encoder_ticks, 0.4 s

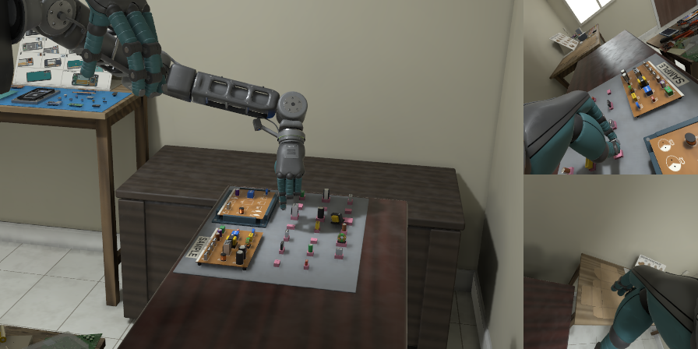R joints 97 24 -70 82 -117 93 -127, 633 -71 506, 0 0 -100, 100 0 0, 96, tips 15 -12 123, 21 106 124, 4 106 125, -13 107 122. L joints -13 57 19 64 98 -78 -92, 357 637 58, 0 -2 -100, -62 78 -1, 0, tips 15 -37 124, 16 -54 126, 7 -44 68, -10 -40 60. Torso joints 443. Base. Camera 1262 -611 682, -58 74 -34, 78 62 2
3157,2317,1251,2986,711,3105,606,96,15,-12,123,21,106,124,4,106,125,-13,107,122,1896,2693,2261,2775,3164,1165,1002,0,15,-37,124,16,-54,126,7,-44,68,-10,-40,60,443,0,0,2048

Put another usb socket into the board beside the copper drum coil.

3158,2317,1251,2985,711,3105,606,96,15,-12,123,21,106,124,4,106,125,-13,107,122,1643,2528,2510,3048,3053,1329,1325,0,16,-46,121,18,-45,122,7,-44,64,-10,-41,57,443,0,0,2048
